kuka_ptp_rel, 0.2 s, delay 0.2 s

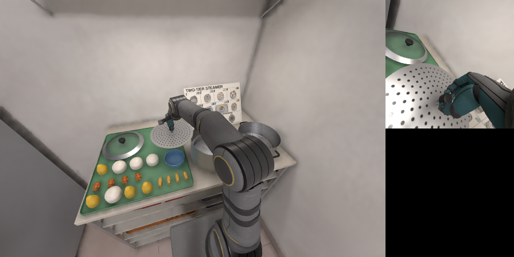R joints 1 10 13 93 -3 40 2, 545 103 188, 1 0 -100, 98 19 1, 17, tips 13 23 104, 18 54 105, 3 52 105. Torso joints 436. Base. Camera 21 136 618, 73 -21 -65, -27 -96 0

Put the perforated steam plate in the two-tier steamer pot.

PTP_REL {A1 3.24, A2 -2.86, A3 -4.32, A4 3.05, A5 7.19, A6 1.14, A7 -11.40}
GRIP(2.0)
